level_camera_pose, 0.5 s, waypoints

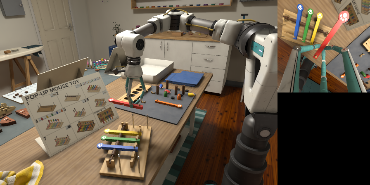R -46 436 774, -7 100 -2, 31 4 95, 10, tips 0 -19 200, 3 4 198, -8 4 198. Base. Camera 612, -2 44 90, 100 4 0
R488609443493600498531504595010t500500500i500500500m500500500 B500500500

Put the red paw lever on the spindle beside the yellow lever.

R487633441492600498515503599000t500517494i498487496m501492498
